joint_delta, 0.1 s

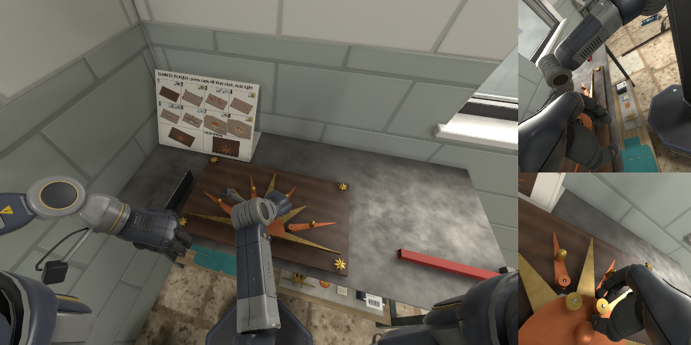R joints 77 -48 -84 95 -76 -60 48, 418 -37 54, 2 -2 -100, 82 -57 3, 28, tips 17 26 124, 24 69 125, 6 69 125, -10 41 63, -21 40 57. L joints 87 103 -114 127 -49 46 100, 261 204 186, -1 -4 -100, 0 100 -4, 32, tips 15 -23 124, 24 -70 126, 6 -71 125, -10 -40 66, -22 -39 60. Torso joints 629. Base. Head 0 53. Camera 107 3 682, 60 0 -80, 0 -100 0

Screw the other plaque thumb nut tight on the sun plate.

R434585544587763545186504t499497501m500501500r500500502l501499502 L498499499498500500500501t501500500i500499500m500500500r500500500l500500500 B500500500
